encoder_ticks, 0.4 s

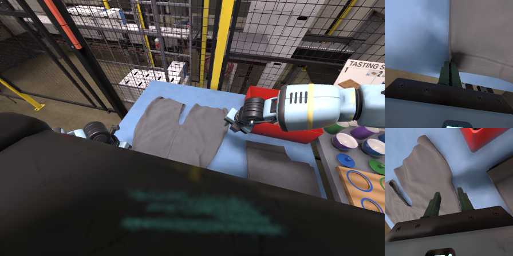R joints 110 21 -125 99 -110 45 -71, 508 -72 112, 34 16 -93, -29 -92 -26, 40. L joints -7 66 -9 122 60 -75 39, 269 386 21, 2 -11 -99, 12 -99 12, 3. Torso joints 500. Base. Head 14 54. Camera 108 18 614, 56 14 -81, 25 -97 0
3299,2283,625,3169,794,2560,1244,40,1968,2803,1942,3439,2729,1197,2493,3,500,0,0,2048,2212,2668

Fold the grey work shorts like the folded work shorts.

3396,2311,653,3238,797,2605,1264,40,1907,2865,2063,3511,2767,1215,2530,5,473,0,0,2048,2212,2668
